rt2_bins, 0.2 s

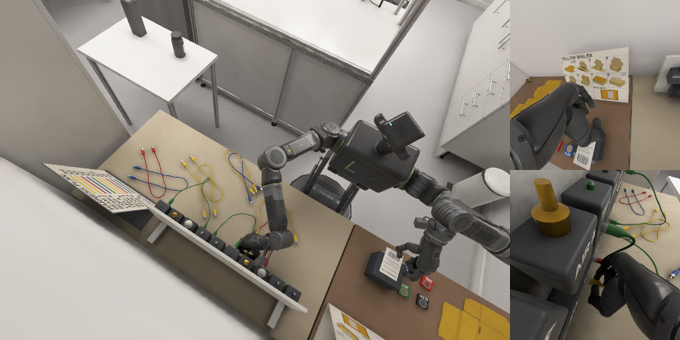R 681 -255 41, 42 13 -90, -2 -99 -16, 1, tips 16 35 106, 18 57 108, 6 45 63, -10 43 56, -22 42 51. L 467 178 321, 16 -23 -96, -82 -57 0, 12, tips 17 -28 106, 17 -66 108, 7 -43 74, -10 -40 66, -22 -39 59. Base. Camera 812 -245 1105, -42 -16 -89, -53 85 9

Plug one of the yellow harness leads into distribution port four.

0 127 128 128 128 128 128 255 127 127 129 128 129 129 128 128 128 128 128 129 128 128 129 128 128 128 128 128 128 222 128 128 128 128 128 128 128 128 128 128 128 128 128 128 128 128 128 128
